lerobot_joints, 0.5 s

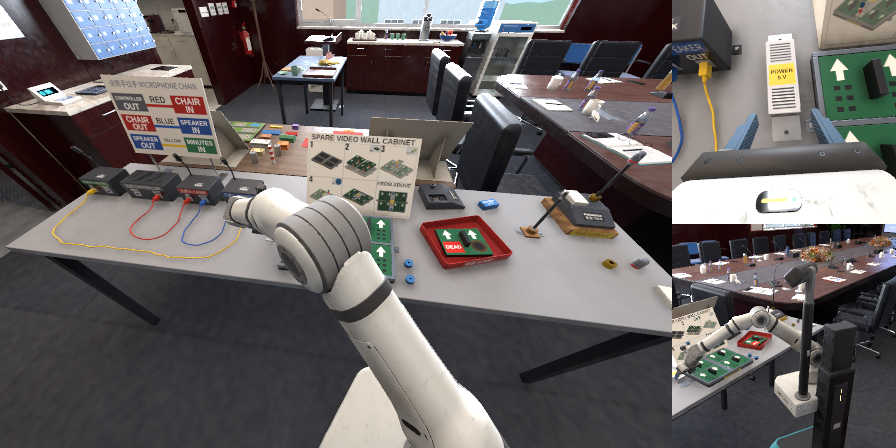R joints -77 47 76 -45 41 81, 321 694 862, 53 27 -80, 45 -89 -1, 76. Torso joints 395. Base. Camera -10 195 1428, 58 39 -71, 56 -83 0
{"j1.pos": -77.3, "j2.pos": 46.9, "j3.pos": 76.0, "j4.pos": -44.7, "j5.pos": 40.7, "j6.pos": 81.2, "grip.pos": 69, "t1.pos": 395.0, "forward.pos": 0.0, "left.pos": 0.0, "turn_left.pos": 0.0}

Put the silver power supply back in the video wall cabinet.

{"j1.pos": -72.5, "j2.pos": 54.3, "j3.pos": 61.0, "j4.pos": -38.3, "j5.pos": 43.9, "j6.pos": 69.6, "grip.pos": 69, "t1.pos": 395.1, "forward.pos": 0.0, "left.pos": 0.0, "turn_left.pos": 0.0}
